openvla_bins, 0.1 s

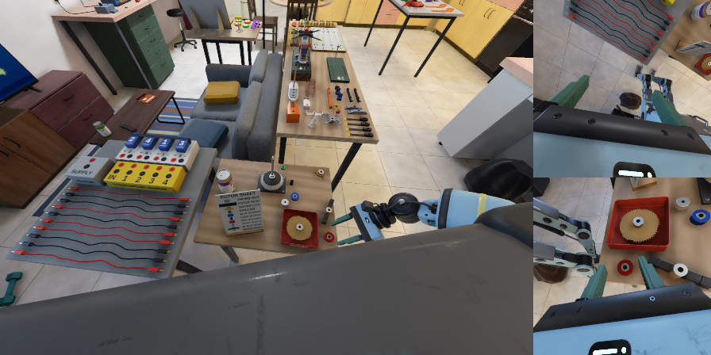R 240 187 602, -73 48 48, -16 -81 57, 55. L -458 29 154, 0 58 82, 99 -13 10, 110. Base. Head -9 55. Camera 653, 0 -57 -82

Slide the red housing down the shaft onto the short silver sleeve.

128 128 128 128 128 128 128 128 128 128 128 128 128 255 128 128 128 128 128
